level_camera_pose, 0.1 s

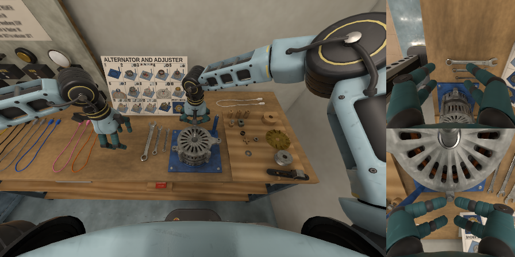R 9 468 375, 0 100 9, -100 0 2, 11, tips 19 -13 109, 19 13 109, -19 13 109, -19 -13 109. L -258 414 253, 0 100 1, 1 -1 100, 55, tips 19 35 132, 19 -36 131, -19 -35 131, -19 35 131. Base. Head 0 54. Camera 577, 0 81 58, 100 0 0
R502617344500600509400500502011t500500500i500500500m500500500r500500500 L436603313500600501501499600055t500500500i500500500m500500500r500500500 B500500500 E500500

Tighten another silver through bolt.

R500617343496600507414500450011 Lt500501500
